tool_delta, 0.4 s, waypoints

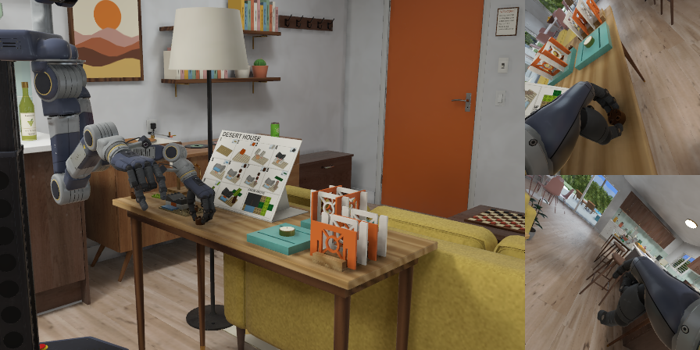R -254 312 1236, 32 89 -31, 64 -45 -62, 46, tips 15 5 123, 15 89 124, 6 43 74, -10 40 66, -21 39 59. L -206 502 1748, 0 100 0, -85 0 53, 25, tips 15 -26 124, 24 -66 125, 6 -66 125, -9 -41 63, -21 -39 57. Base. Camera 523, 0 20 98, 100 0 0

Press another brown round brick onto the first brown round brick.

R500500500500500500501t500500500i499500500m500500500r500500500l500500500 L500500473500500500485t501484496i499509498m500507498r499500496l500500497 B500500500
